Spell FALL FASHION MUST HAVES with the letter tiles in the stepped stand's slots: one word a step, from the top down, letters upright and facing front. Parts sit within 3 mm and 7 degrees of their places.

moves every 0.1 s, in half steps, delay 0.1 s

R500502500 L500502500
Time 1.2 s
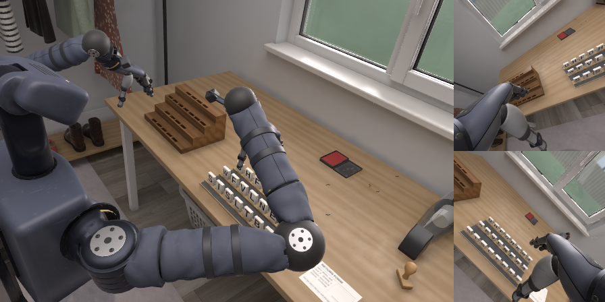C535 R526634440500600500566500575096t515488623i521606624m504606625r487607622l472604602e538621354 L435633507500600500434500425096t515512623i521394624m504394625r487393622l472396602e348621505

R500498500 L500498500
R500488500e500482503 L500488500e503482500
R500472500e498466501 L500474500e502466499
R499460498e500458503 L499462498e503460500
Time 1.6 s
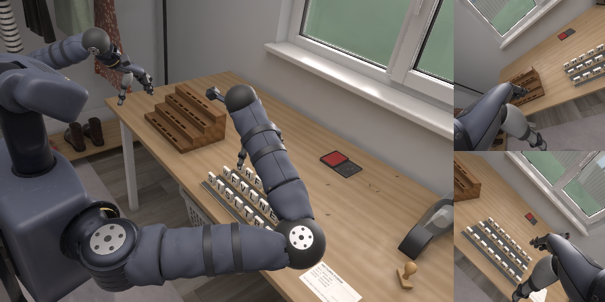C535 R526632440500600500566500575096t515488623i521606624m504606625r487607622l472604602e538620354 L435630507500600500434500425096t515512623i521394624m504394625r487393622l472396602e348620505

R499452498e499454506 L499450498e507454502
R500452500e498450504 L500450500e506450501
R500462500e498456501 L500462500e503456500
R500466500e498460501 L500468500e503460500
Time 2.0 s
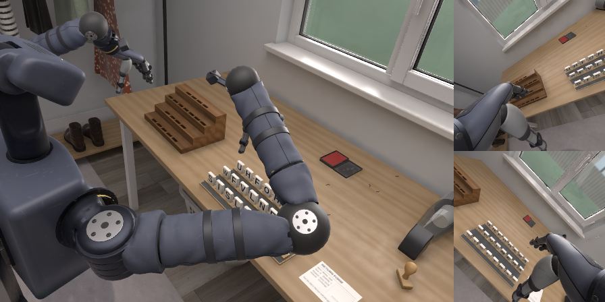C535 R526621440500600500566500575096t515488623i521606624m504606625r487607622l472604602e538611355 L435620507500600500434500425096t515512623i521394624m504394625r487393622l472396602e348611505

R500468500e498460501 L500468500e503460500
R500468500e500462500 L500468500e500462500
R499466498e500462503 L500466500e503460500
R499466498e500460503 L500466500e501460502
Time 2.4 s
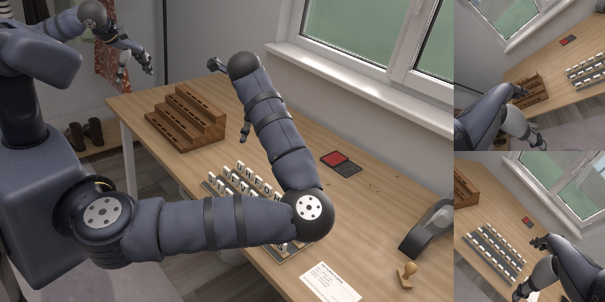C535 R526614440500600500566500575096t515488623i521606624m504606625r487607622l472604602e538603355 L435612507500600500434500425096t515512623i521394624m504394625r487393622l472396602e348603505

R500460500e498454501 L499460498e503454500
R500462500e498454501 L499462498e502456499
R500466500e498460501 L500466500e503460500
R500472500e500464500 L500472500e501464502
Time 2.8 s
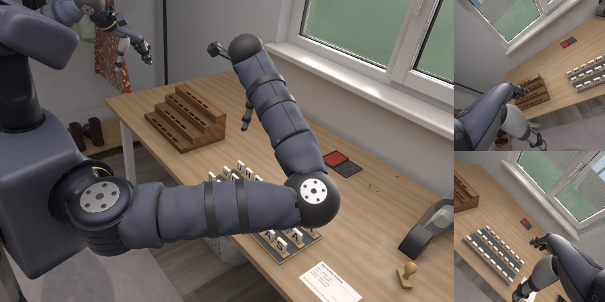C535 R526605440500600500566500575096t515488623i521606624m504606625r487607622l472604602e538594355 L435604507500600500434500425096t515512623i521394624m504394625r487393622l472396602e348594505

R500482500e502470499 L500482500e497470500
hold
hold
hold
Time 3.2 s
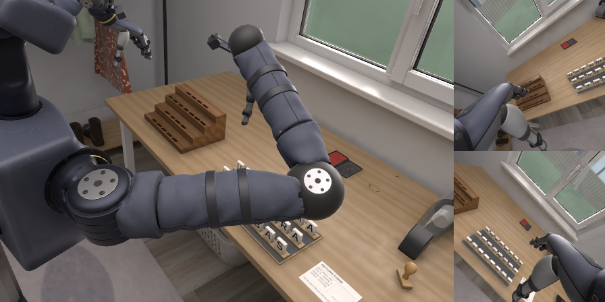C535 R526602440500600500566500575096t515488623i521606624m504606625r487607622l472604602e538589354 L435601507500600500434500425096t515512623i521394624m504394625r487393622l472396602e347589505

hold
hold
B503500499
B513500495
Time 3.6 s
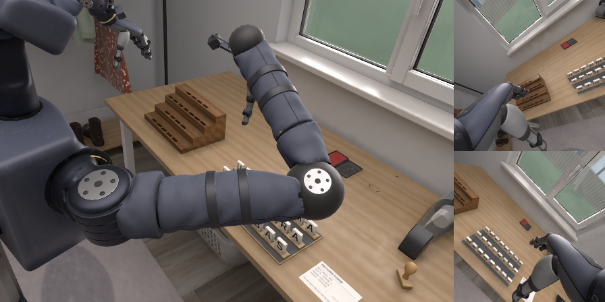C535 R526602440500600500566500575096t515488623i521606624m504606625r487607622l472604602e538589354 L435601507500600500434500425096t515512623i521394624m504394625r487393622l472396602e347589505

B527500488
B541499482
B551499478
L511506507 B554499478
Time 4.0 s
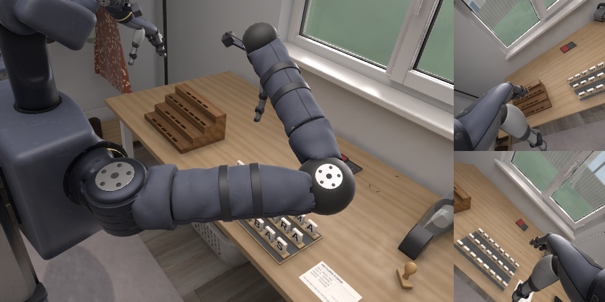C535 R537601444500600500569500572096t515488623i521606624m504606625r487607622l472604602e545589358 L448600515501600500431501428096t515512623i521394624m504394625r487393622l472396602e359589515

B550499479
B541499482
B527500489
B511500496
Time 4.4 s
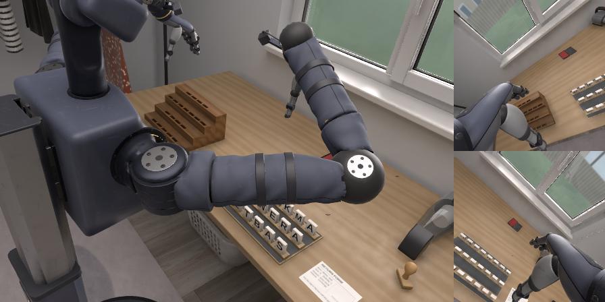C535 R556602452499600500573501568096t515488623i521606624m504606625r487607622l472604602e558589364 L472601527500600500427499432096t515512623i521394624m504394625r487393622l472396602e382589533

L491498495 B501500495
B499500488
B500500479
B500500471
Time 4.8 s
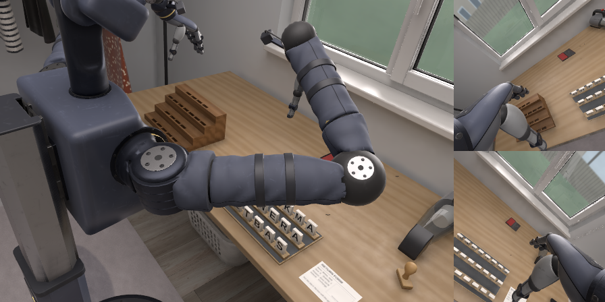C535 R556601449500600500575500566096t515488623i521606624m504606625r487607622l472604602e559589363 L474600526500600500425500434096t515512623i521394624m504394625r487393622l472396602e387589536

R508506501 B500500463
R503504497 L503502497 B500500456
L499500496 B500500449
B500500443
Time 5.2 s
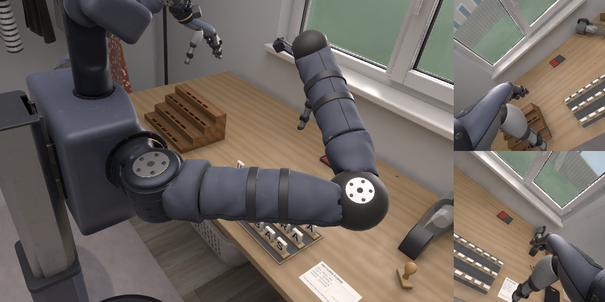C535 R562602434500600500582500557096t515488623i521606624m504606625r487607622l472604602e554589350 L489601520500600500418500443096t515512623i521394624m504394625r487393622l472396602e401589539

R500502497 B500500437
B500500432
R502502499 B500500428
L500502497 B500500424
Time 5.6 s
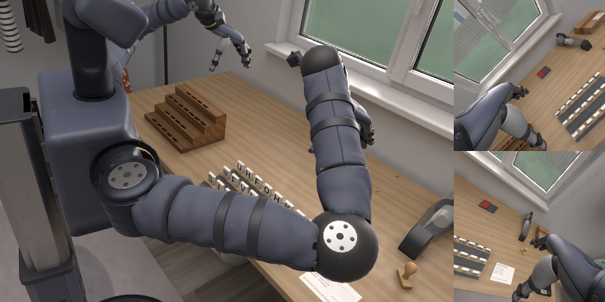C535 R565602407500600500592500540096t515488623i521606624m504606625r487607622l472604602e542589327 L511601506500600500408500460096t515512623i521394624m504394625r487393622l472396602e427589541

B500500421
B500500418
R499502498 B500500417
B500500416
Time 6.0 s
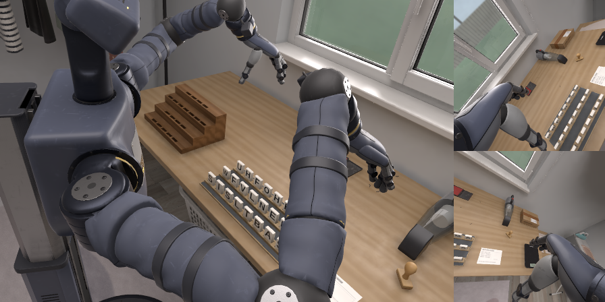C535 R562602374500600500599500517096t515488623i521606624m504606625r487607622l472604602e521589302 L533601483500600500401500483096t515512623i521394624m504394625r487393622l472396602e460589537

B500500417
B500500418
B500500419
B500500421
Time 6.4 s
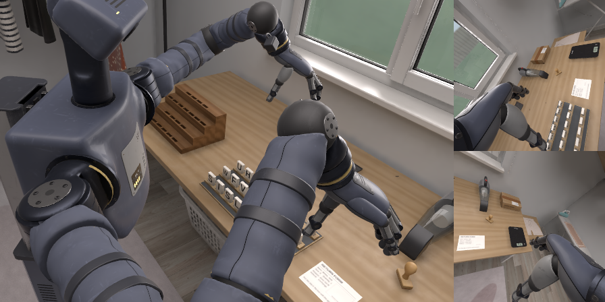C535 R551602341500600500600500492096t515488623i521606624m504606625r487607622l472604602e493589282 L550601454500600500400500508096t515512623i521394624m504394625r487393622l472396602e493589525

R500502500 B500500425
B500500430
B500500435
B500500440
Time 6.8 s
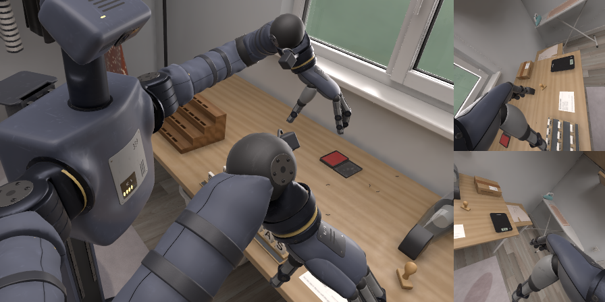C535 R534602315500600500596500470096t515488623i521606624m504606625r487607622l472604602e464590270 L558601425500600500404500529096t515512623i521394624m504394625r487393622l472396602e519589507

L500502503 B500500446
B500500453
R501502502 L500502503 B500500460
B500500468
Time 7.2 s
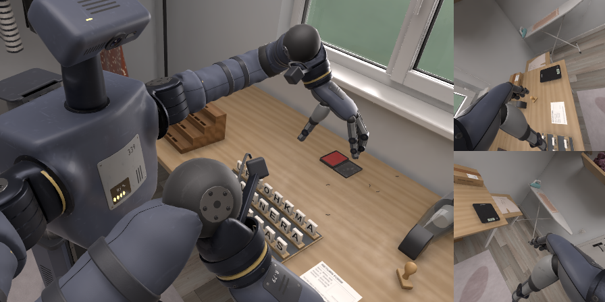C535 R520602299500600500590500456096t515488623i521606624m504606625r487607622l472604602e442590265 L560600405500600500410500544096t515512623i521394624m504394625r487393622l472396602e535589490

L500502503 B500500475
R501502504 B500500483
L500502503 B500500492
B496500500
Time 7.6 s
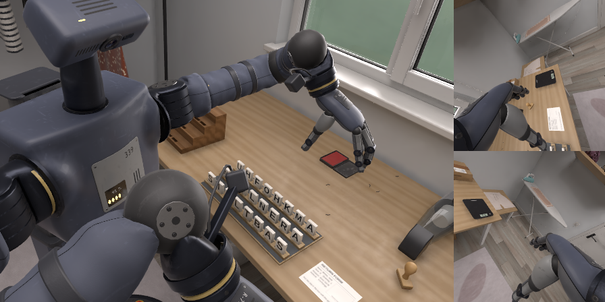C535 R513602294500600500587500450096t515488623i521606624m504606625r487607622l472604602e431589265 L560600396500600500413500550096t515512623i521394624m504394625r487393622l472396602e542589482

R501500502 B485499507
B470499514
B457499519
B448499521
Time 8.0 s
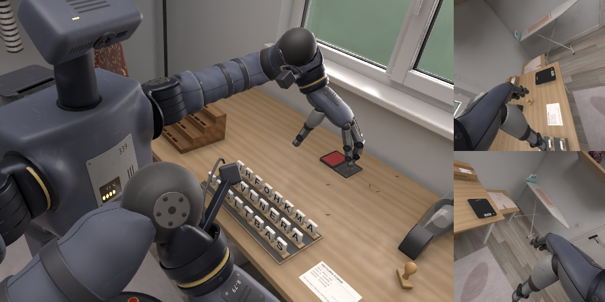C535 R510603300499600501588501452096t515488623i521606624m504606625r487607622l472604602e429589268 L554601404499600500412499548096t515512623i521394624m504394625r487393622l472396602e534589487

R489496506 L488496507 B442498525
R498502501 B440498526
B443498524
L503504497 B450499521
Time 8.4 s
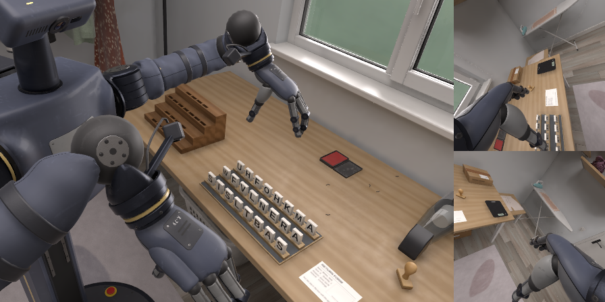C535 R494601319500600500591500459096t515488623i521606624m504606625r487607622l472604602e417589280 L530600426500600500409500541096t515512623i521394624m504394625r487393622l472396602e506589507

B461499517
B474499511
R506506495 L508506494 B488500504
hold
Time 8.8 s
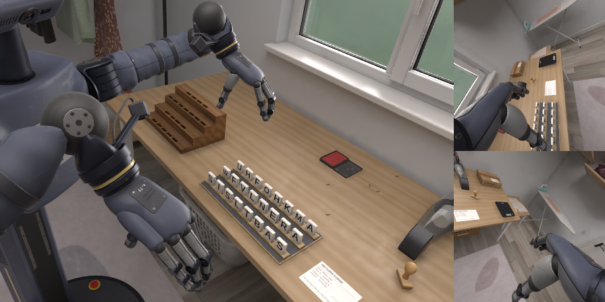C535 R483601330500600500593499463096t515488623i521606624m504606625r487607622l472604602e409589288 L515600438501600500407501536096t515512623i521394624m504394625r487393622l472396602e485589519

hold
hold
hold
hold
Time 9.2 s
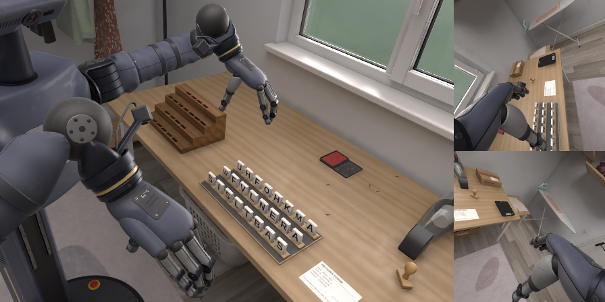C535 R485602328500600500593500463096t515488623i521606624m504606625r487607622l472604602e407589288 L516601437500600500407500537096t515512623i521394624m504394625r487393622l472396602e485589519

hold
hold
hold
hold
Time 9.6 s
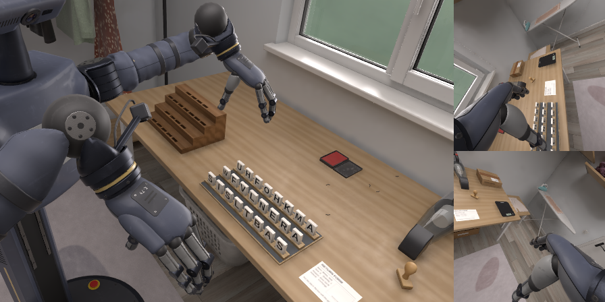C535 R484602329500600500593500463096t515488623i521606624m504606625r487607622l472604602e408589288 L516601437500600500407500537096t515512623i521394624m504394625r487393622l472396602e485589519

hold
Lr500501500
Li501500500m501500500r500518501l500505503
Li502500500r500547490l503533506
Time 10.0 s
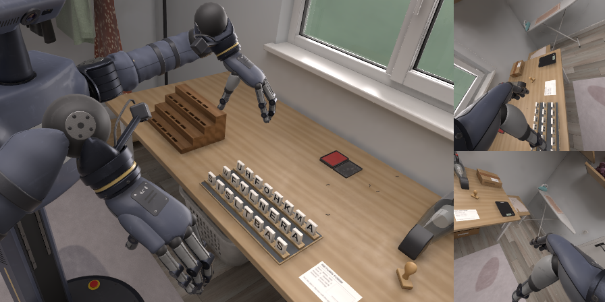C535 R484602329500600500593500463096t515488623i521606624m504606625r487607622l472604602e408589288 L516600437500600500407500537096t515512623i521394624m504394625r488394622l472396602e485589519

Li502500500m502500500r502562461l507560489
Lr503544450l507557460
Lr502518458l502529455
Lr501502481l501505470
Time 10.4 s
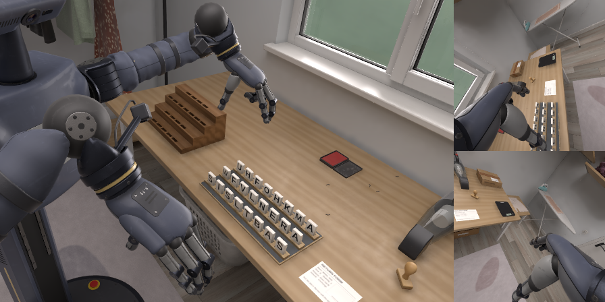C535 R484602329500600500593500463096t515488623i521606624m504606625r487607622l472604602e408589288 L516600437500600500407500536096t515512623i523394624m506394625r490459579l478462579e485589519

hold
L500504500t500497501i501506501m500503500r500500497l501500496
L501512504t500489501i501515501m500512500
L500524510t500489501i500514501m500512500r500500499
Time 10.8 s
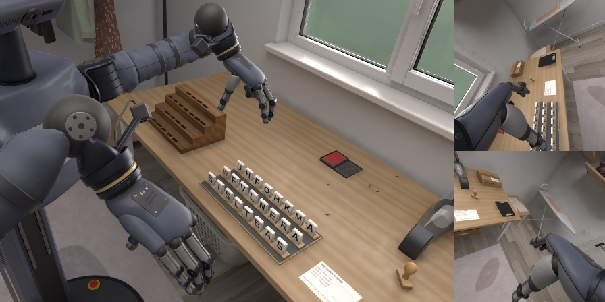C535 R484602329500600500593500463096t515488623i521606624m504606625r487607622l472604602e408589288 L516601437500600500407500537096t515511624i524399625m506396625r490460567l479461561e485589519

L501544520t500487500i500511500m500512500
L501562530500498500500t500489500i500511500m500512500
L502574534500494500500t500488500i500511500m500512500
L502580537499490498500t500487500i500511500m500512500
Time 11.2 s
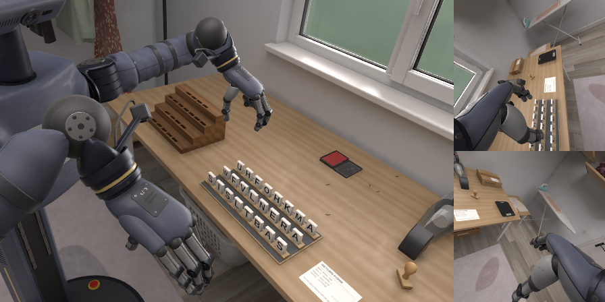C535 R484602329500600500593500463096t515488623i521606624m504606625r487607622l472604602e408589288 L516611442500600500407500536065t515494624i524416626m506413625r490460566l479461560e481593524

L503584539499486498500t500489500i500512500m500512500
L504586540502482499500t500490500i500512500m500512500
L504584540502476499500t500491500i500506500m500511500
L504582543500474497500t500491500i500504500m500505500
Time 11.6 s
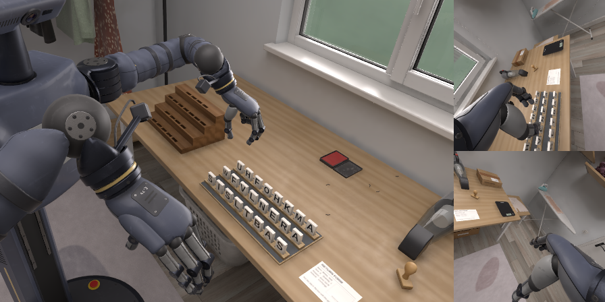C535 R484602329500600500593500463096t515488623i521606624m504606625r487607622l472604602e408589288 L517629451501600500403501524037t515481624i524431626m506428625r490460566l479461560e473600532

L506582546500470497500t500497500m500504500
L508580548500468497500t500497500
L510576551500466497500t500496499i500503499m500504499r500500499l500499499
L513574554500466497500t500498500i500501500m501500500r500499500
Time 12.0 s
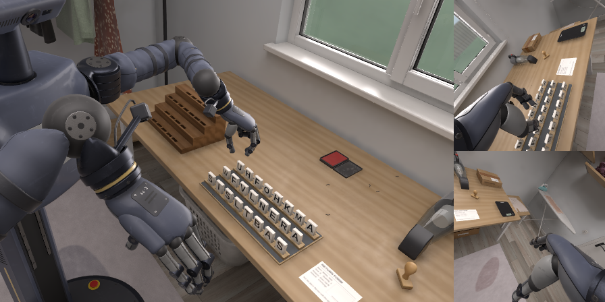C535 R484602329500600500593500463096t515488623i521606624m504606625r487607622l472604602e408589288 L519646461502600501400502502027t515475625i524433626m506433625r490460566l479461560e467604537

L512572557502466496500m500499500
L512570560502464496500i500499500r500500501
L510568561500464497500l500500501
L507568563500466497500
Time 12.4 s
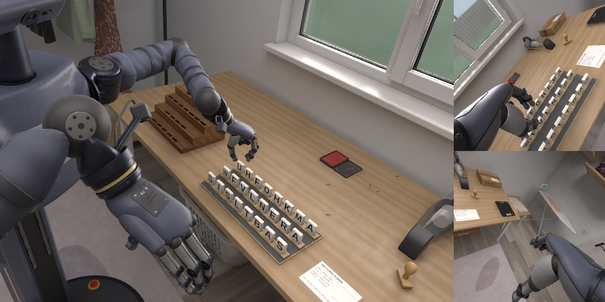C535 R484602329500600500593500463096t515488623i521606624m504606625r487607622l472604602e408589288 L522661473505600502403505475025t515473624i524434625m506433625r490460566l479460559e463606540

L504568563500468497500
L500568564500470497500
L496568562502474499500
L493568562502476499500
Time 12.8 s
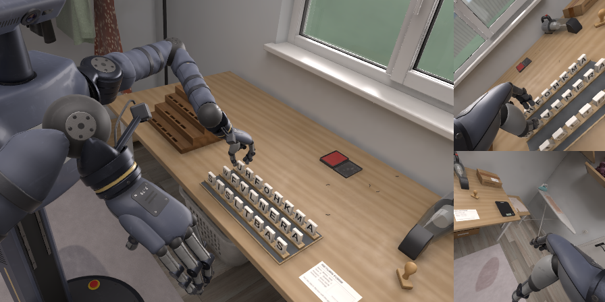C535 R484602329500600500593500463096t515488623i521606624m504606625r487607622l472604602e408589288 L522675487506600503412506453025t515473624i524433625m506433625r490460567l478461560e459607542

L492566557500480497500
L494562553500484497500
L496554539502490499500
L496544527
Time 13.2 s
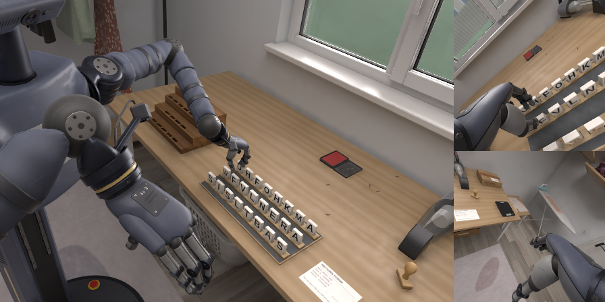C535 R484602329500600500593500463096t515488623i521606624m504606625r487607622l472604602e408589288 L521689499506600504419508442025t515473624i524433625m506433625r490460567l478461560e457607543

L498532514500498500500
L499524506
L498518501
L499514498
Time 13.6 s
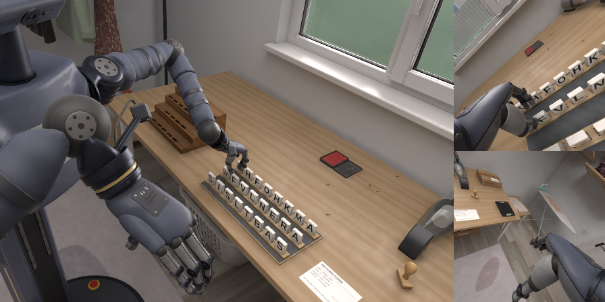C535 R484602329500600500593500463096t515488623i521606624m504606625r487607622l472604602e408589288 L521695502506600504420508441025t515473624i524433625m506433625r490460567l478461560e458609542

L500508500
hold
hold
L500502500
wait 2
L500504500
hold
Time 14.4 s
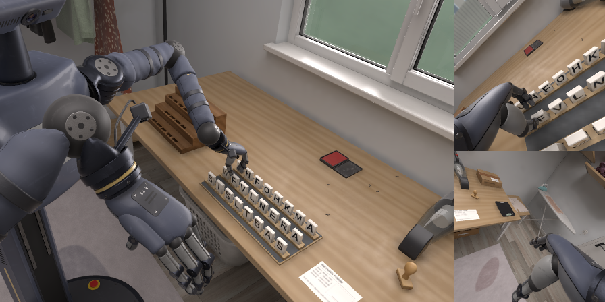C535 R484602329500600500593500463096t515488623i521606624m504606625r487607622l472604602e408589288 L521696502506600505420508441025t515473624i524433625m506433625r490460567l478461560e459609542

hold
hold
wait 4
Re503496500 Le493506503
hold
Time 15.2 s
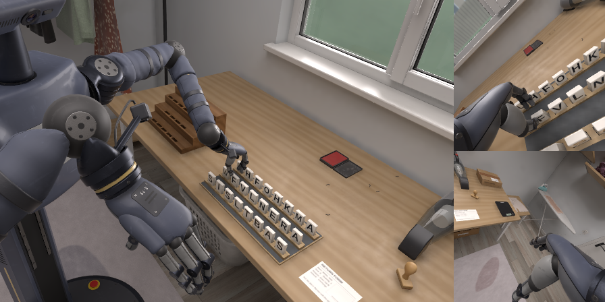C535 R484602329500600500593500463096t515488623i521606624m504606625r487607622l472604602e408589288 L521697502506600504420508441025t515473624i524433625m506433625r490460567l478461560e459609542

hold
Le493504501
hold
Le491504502
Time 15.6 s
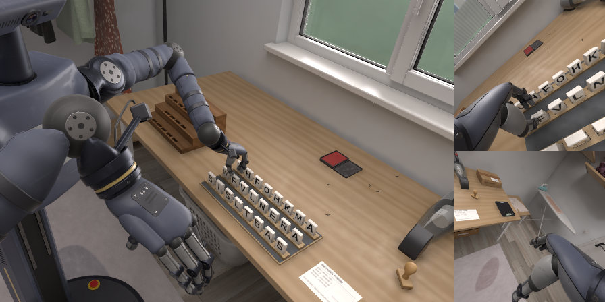C535 R484602329500600500593500463096t515488623i521606624m504606625r487607622l472604602e408590288 L521697502506600505420508441025t515473624i524433625m506433625r490460567l478461560e458611542

Le490506503
hold
Le491508502
hold
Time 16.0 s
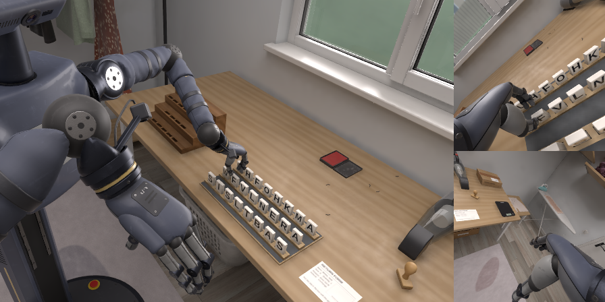C535 R484602329500600500593500463096t515488623i521606624m504606625r487607622l472604602e408589288 L521697502506600505420508441025t515473624i524433625m506433625r490460567l478461560e456613543

Le490510503
Le487516503
Le484520503
Le484520503
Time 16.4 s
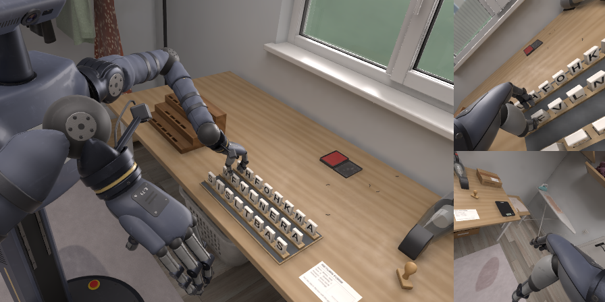C535 R484602329500600500593500463096t515488623i521606624m504606625r487607622l472604602e408589288 L521697502506600505420508441025t515473624i524433625m506433625r490460567l478461560e454617543

Le481524502
Le477534500
Le470544498
Le465554495
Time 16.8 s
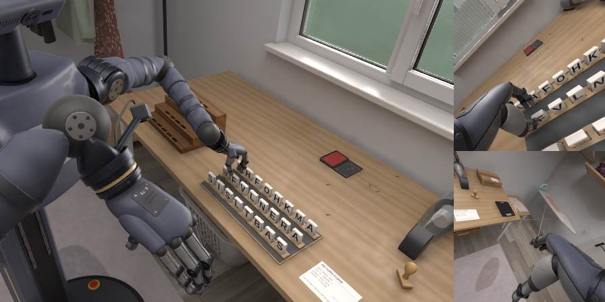C535 R484602329500600500593500463096t515488623i521606624m504606625r487607622l472604602e408589288 L521697502506600504420508441025t515473624i524433625m506433625r490460567l478461560e449623544

Le460564488
Le458572483
Le459574474
Le461576467
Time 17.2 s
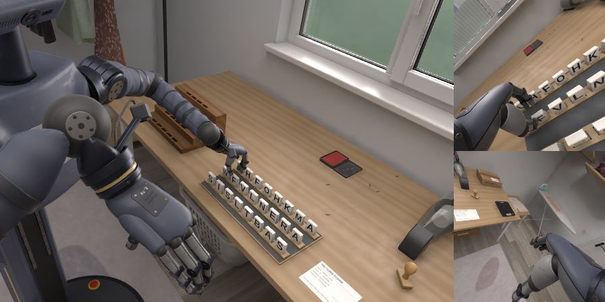C535 R484602329500600500593500463096t515488623i521606624m504606625r487607622l472604602e408589288 L521697502506600504420507441025t515473624i524433625m506433625r490460567l478461560e440638541

Le471558470
hold
hold
hold
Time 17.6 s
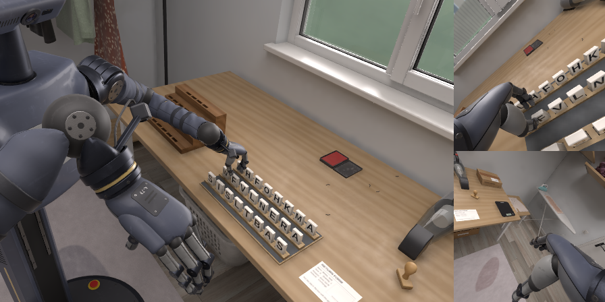C535 R484602329500600500593500463096t515488623i521606624m504606625r487607622l472604602e408589288 L521697502506600505420508441025t515473624i524433625m506433625r490460567l478461560e434649536

hold
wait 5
L500506500
L500518500
L499534498
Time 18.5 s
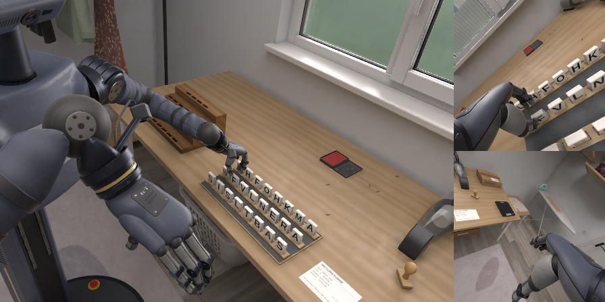C535 R484602329500600500593500463096t515488623i521606624m504606625r487607622l472604602e408589288 L521697502506600505420508441025t515473624i524433625m506433625r490460567l478461560e434649536

L499544498
L500544500t500497500i500503500m500503500
L500534500502498499500t500495499i500502500m500502499r500500499l500500499
L500524500t500497500i500502500m500503500
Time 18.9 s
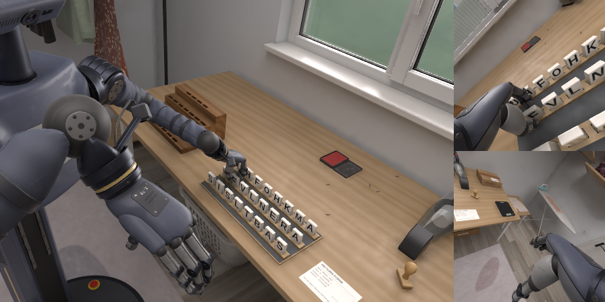C535 R484602329500600500593500463096t515488623i521606624m504606625r487607622l472604602e408589288 L521706502506600505420508441022t515472624i524435625m506434625r490460567l478461560e433653534

L500512500500500500500t500496499i500501500m500502500
Lt500501500m500501500l501500500
hold
Lt500498500i500504500m500504500
Li500505500
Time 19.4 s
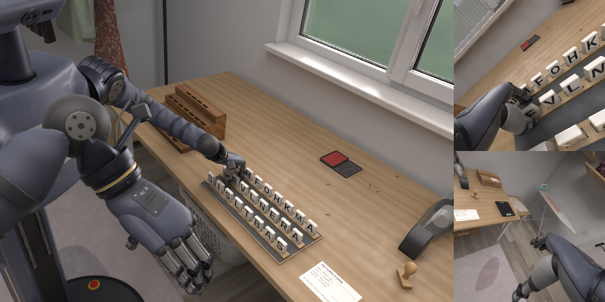C535 R484602329500600500593500463096t515488623i521606624m504606625r487607622l472604602e408589288 L521708502506600505420508440018t515470624i524436625m506436625r490460566l479460559e432654533

Lt500497500i500505500m500504500
Lt500497500i500505500m500505500
Li500505500
Lt500502500i500502500m500505500
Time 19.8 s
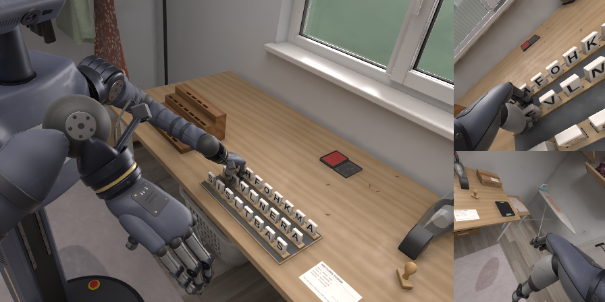C535 R484602329500600500593500463096t515488623i521606624m504606625r487607622l472604602e408589288 L521708502506600505420508440011t515467624i524441626m506441625r490460566l479460559e432654533

Lt500496499i499502499m500501499
Lt501489497i499504498m500502498r500500498l500500498
Lt501484495i499505498m500504497r500500497
L500498500i499506498l500500497
